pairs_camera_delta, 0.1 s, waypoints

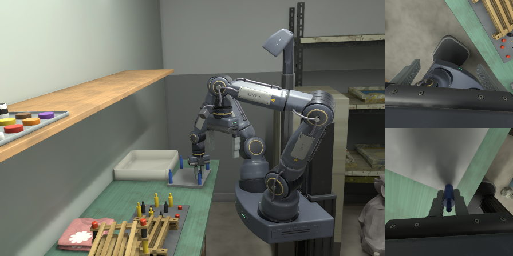R 37 260 1981, 4 97 24, 96 -11 27, 18. L 105 77 1267, 4 97 24, -61 -17 77, 110. Base. Camera 793, -4 -97 -24

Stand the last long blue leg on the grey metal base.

R: position x=+1 y=+10 z=+2 rotation rx=-0.1 ry=-0.3 rz=-0.1 grip=-18 | L: position x=+0 y=+0 z=+0 rotation rx=+0.0 ry=+0.5 rz=-0.1 | base forward=+0 left=+0 turn_left=+0.0
